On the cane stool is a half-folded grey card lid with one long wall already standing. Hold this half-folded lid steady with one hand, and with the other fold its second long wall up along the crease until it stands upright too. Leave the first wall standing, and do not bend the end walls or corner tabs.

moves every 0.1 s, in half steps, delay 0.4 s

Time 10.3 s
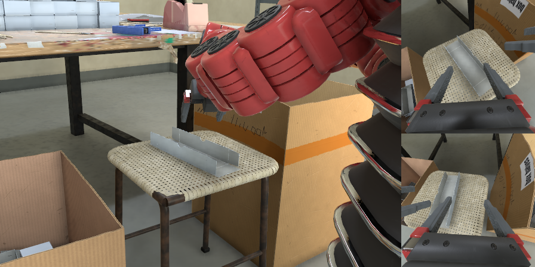C518 R532561508439564546570516570080e593524431 L503564486487570571598500518079e509517388

hold
hold
hold
hold
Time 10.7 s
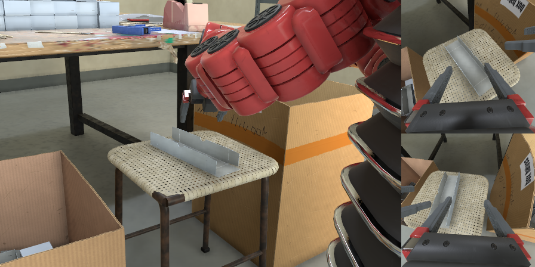C518 R532561508439564546569516570080e593524431 L503564486487570571598500518079e509517388

hold
hold
hold
hold
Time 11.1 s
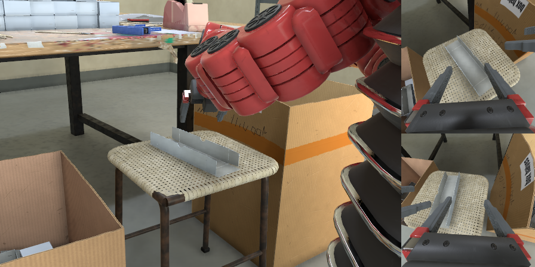C518 R532561508439564546569516570080e593524431 L503564486487570571598500518079e509517388

done
